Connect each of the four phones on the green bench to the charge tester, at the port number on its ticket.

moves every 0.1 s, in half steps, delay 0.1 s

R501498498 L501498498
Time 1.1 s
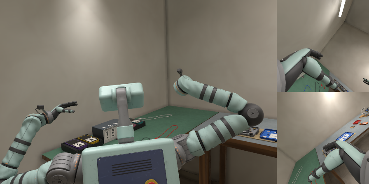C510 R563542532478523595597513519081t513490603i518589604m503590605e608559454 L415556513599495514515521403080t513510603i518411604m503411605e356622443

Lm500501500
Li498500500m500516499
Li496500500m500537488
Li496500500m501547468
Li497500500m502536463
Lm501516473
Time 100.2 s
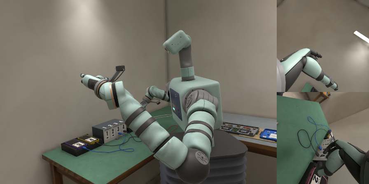C510 R500604624478594526426501432018t514518590i514561592m505537562e594586626 L459514452501495600598521500060t513511603i513411604m505463563e532570386

B469471429
B471472432
B474475438
B478479447
B483483459
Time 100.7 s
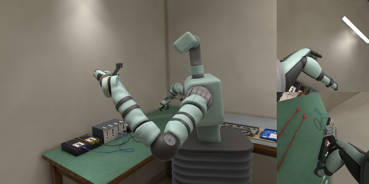C510 R547604654484594530412500453018t514518590i514561592m505537562e637586631 L464513499526496596595521475060t513511603i513411604m505463563e516570416

B489488473
B495495488
hold
hold
hold
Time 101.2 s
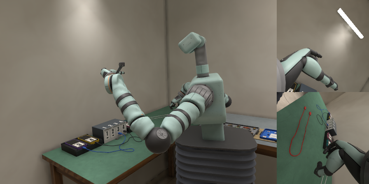C510 R565604660487594532408500461018t514518590i514561592m505537562e653586630 L468513514535495594592521467060t513511603i513411604m505463563e513570426

hold
hold
hold
hold
hold
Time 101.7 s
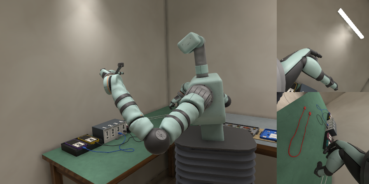C510 R564604660487594532408501461018t514518590i514561592m505537562e652586630 L467514513535495594592521467060t513511603i513411604m505463563e513570426

R484502478500486500500
R467508457500470500500t500503499i500497499m500500499
R461510448500458500500t500501500i500499500m500500501
R459510444500450500500m500500501e465508531
R461510445499446502500
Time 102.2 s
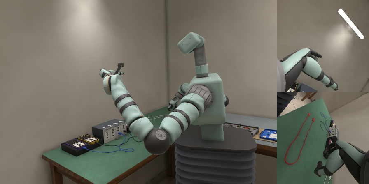C510 R558606652482594529417501444016t514519590i514559591m505537562e649586634 L467514513535495594592521467060t513511603i513411604m505463563e513570426

R464510447499446502500
R467508449500446500500m500500499
R469506451500446500500
R471506452497448500500e446500537
R473506451497448500500e444504533
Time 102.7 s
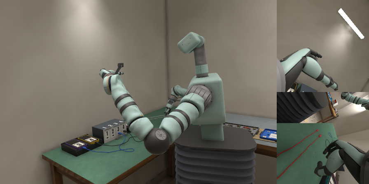C510 R547610637470594516456501410017t514519590i514559591m505537562e637586645 L467514513535495594592521467060t513511603i513411604m505463563e513570426

R475506452500446500500e438500534
R475506452500446500500
R475506452499448502500
R475506452499448502500
R475506450500448500500
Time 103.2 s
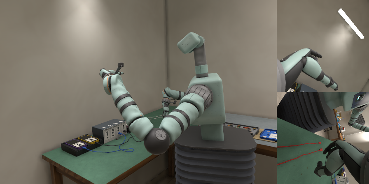C510 R539612624466594499505501400017t514519590i514559591m505537562e620586654 L467514513535495594592521467060t513511603i513411604m505463563e513570426

R475506450498448499500e413506514
R474506447497448500500e410512504
R474508444499448502500e408512498
R473510441500448500500e404510490
R473512439500448500500e402512481
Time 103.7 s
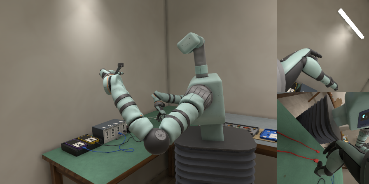C510 R531615609471594482553500415017t514519590i514559591m505537562e596588657 L467514513535495594592521467060t513511603i513411604m505463563e513570426

R471520437499452502500e408516471
R473526441499458502500e420518464
R483528456500472500500e446520466
R492528474500486500500
R497520488
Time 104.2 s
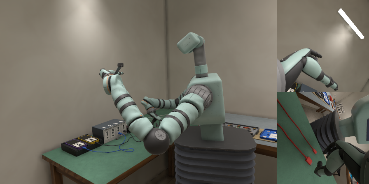C510 R524622593481594472583499444017t514519590i514559591m505537562e573592650 L467514513535495594592521467060t513511603i513411604m505463563e513570426

R501512496
hold
hold
R502498501
hold
hold
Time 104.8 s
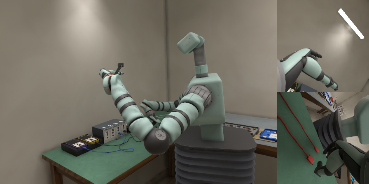C510 R523626591482594471584500446017t514519590i514559591m505537562e572594647 L467514513535495594592521467060t513511603i513411604m505463563e513570426

R502516501496498495500
R502536504492494487500
R500542503492494487500
R500540503494496491500
R502530501
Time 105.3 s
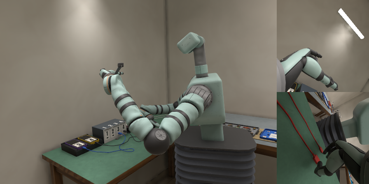C510 R523633592490593466585490449017t514519590i514559591m505537562e571596645 L467514513535495594592521467060t513511603i513411604m505463563e513570426

R503518500t500503500i500497500
R503508500t501505500i501495500
R502502501
R502500501i501495500
Rt501502500i501495500
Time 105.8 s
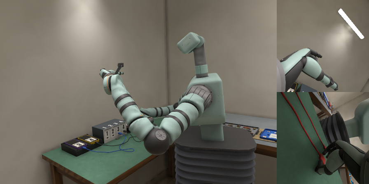C510 R523637592491593465585489449010t514523590i515555592m505537562e572598643 L467514513535495594592521467060t513511603i513411604m505463563e513570426

Rt501502500i500495500
Rt501502500i500495500
Rt501500500i500499499
Rt501504498i501496497m500500499
Rt501508497i501493496m500500497
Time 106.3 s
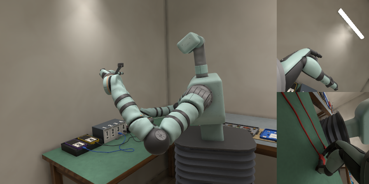C510 R523638592491593465585489449007t514524590i515551592m505537562e572598643 L467514513535495594592521467060t513511603i513411604m505463563e513570426

Rt501507497
R501496498m500500497
R500478497500504500500t501511495i502488493m500500497
R491456496500510500500t501508496i502491495
R471444489502526501500t500505498i501493497m500500497e485488504
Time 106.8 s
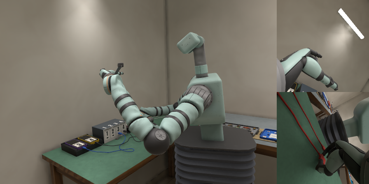C510 R523635591491593466584489447006t514525590i515551591m505537557e572598644 L467514513535495594592521467060t513511603i513411604m505463563e513570426

R451440479503540500500e480496493
R439450476503548500500t500506497i501493496m500500498
R435464473502552501500t501508496i502491495m500500498
R435476473503552502500t501510495i502490494
R435482473503552502500t501511494i503488493m500501498
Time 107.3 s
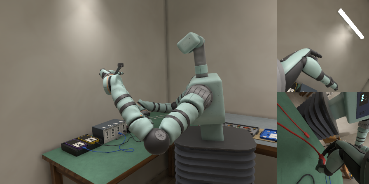C510 R507622585478594475556491418006t514525590i515551591m505537554e566597642 L467514513535495594592521467060t513511603i513411604m505463563e513570426

R437488474503552502500t501513493i503487492
R439492476503552502500t501514493i501486491e481520464
R439492476503552502500e481520462
R438494473505554504500t502516491i503483490e479514460
R438496473505554504500e478510459
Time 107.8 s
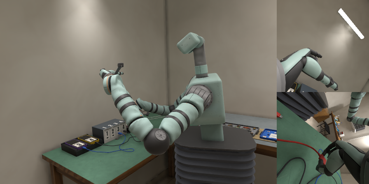C510 R489620579470595491511494401006t514525590i515551591m505538553e560600634 L467514513535495594592521467060t513511603i513411604m505463563e513570426

R437496474503552502500e473510456
R435498473503552502500
R431500472506554502500
R424502475506554502500
R418504480505552504500
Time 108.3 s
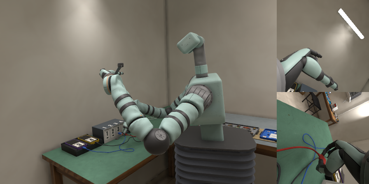C510 R469620572470595511461499408006t514526590i516550592m505538553e552602622 L467514513535495594592521467060t513511603i513411604m505463563e513570426

R421512493505542504500
R429518506503534502500e459470475
R447518516502520501500e469470492
R463516520
R478512516
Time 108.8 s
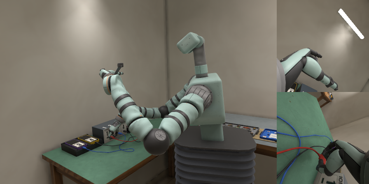C510 R450625573475594522435500424006t514526590i516550592m505538553e541596612 L467514513535495594592521467060t513511603i513411604m505463563e513570426

R490506510500500503500
R498500506t503512494i502487492
Rt502508496i501491495
Rt502507497
hold
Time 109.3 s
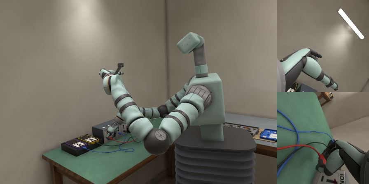C510 R448626574474594522435500424006t515525591i515550592m505538553e539594612 L467514513535495594592521467060t513511603i513411604m505463563e513570426

Ri501492496
hold
hold
hold
hold
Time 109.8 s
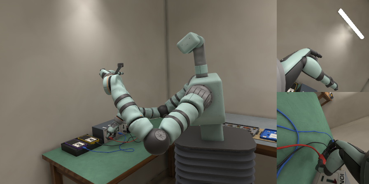C510 R448626575474594522435500424006t515525591i515550592m505538553e539594612 L467514513535495594592521467060t513511603i513411604m505463563e513570426

hold
R503496502
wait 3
R502504514497498498500
R502510528495496496500
R500512534494496495500t500508496
R498512533494496495500
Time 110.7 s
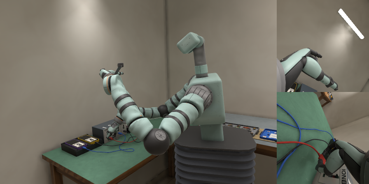C510 R448628578475595519437499422006t515525591i515550592m505538553e540594613 L467514513535495594592521467060t513511603i513411604m505463563e513570426

R495506528
R492502521
R492500514
R496498509
R499496504
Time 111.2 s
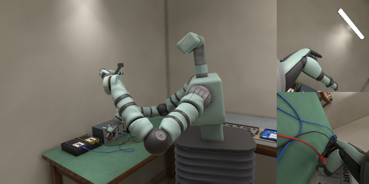C510 R446630584477596517438499422006t515525591i515550592m505538553e539592615 L467514513535495594592521467060t513511603i513411604m505463563e513570426

R499496504
Rt500510496i502490495
Rt500511495i503488494
Rt500513494i503487493
Rt500515493i500486492
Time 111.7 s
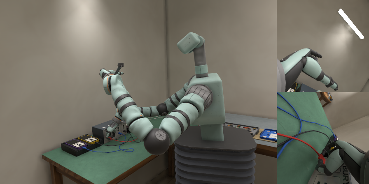C510 R445630585477596517438499422006t515525591i520549592m505538553e538592615 L467514513535495594592521467060t513511603i513411604m505463563e513570426

Rt501513494i498488493
Rt501515493i502486491
Rt502513493i499488492
Rt502510495i497491494
R502496501t502513493i500488492
